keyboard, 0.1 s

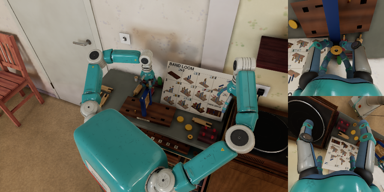R 352 766 668, 0 100 0, -69 0 73, 126, tips 0 -73 123, 72 0 123, 0 72 123, -72 0 123. L -46 921 978, 0 100 0, -96 0 -29, 27, tips 0 21 123, 20 0 123, 0 -20 123, -21 0 123. Base. Camera 1125, -6 72 69, 100 8 0

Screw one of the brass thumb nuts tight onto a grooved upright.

L> q10 z5 thumb 0 1 0
